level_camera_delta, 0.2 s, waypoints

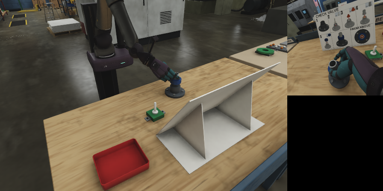R 148 403 773, 75 62 23, 29 0 -96, 23, tips 15 21 124, 15 74 125, 6 43 74, -10 40 66, -21 39 60. Base. Camera 1374, -2 56 83, 100 4 0

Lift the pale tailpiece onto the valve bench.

R501500500500500500494t500504500i500495500m500500500r500500501l500500500 B500500500
